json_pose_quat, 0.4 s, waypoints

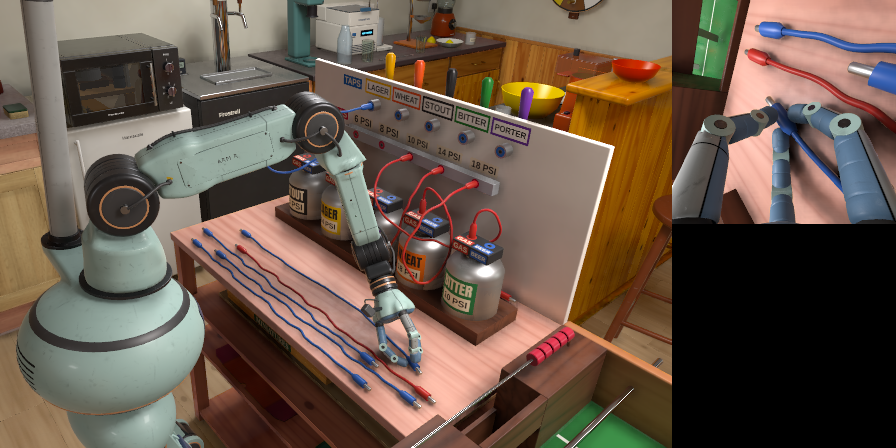R 430 -329 15, -18 -75 -63, 14 62 -78, 15, tips 0 -16 147, 15 4 146, -15 4 146. Base. Camera -305 -945 844, 57 67 -47, 78 -63 3
{"arm": {"position": [0.430, -0.329, 0.015], "rotation": [0.050, -0.104, -0.897, 0.426], "gripper": 0.015, "thumb": [0.000, -0.016, 0.147], "index": [0.015, 0.004, 0.146], "middle": [-0.015, 0.004, 0.146]}, "base": [0.000, 0.000, 0.000]}

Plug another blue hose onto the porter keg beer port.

{"arm": {"position": [0.429, -0.330, 0.013], "rotation": [0.051, -0.104, -0.898, 0.426], "gripper": 0.000, "thumb": [0.000, -0.003, 0.139], "index": [-0.004, -0.003, 0.136], "middle": [0.003, -0.002, 0.136]}}
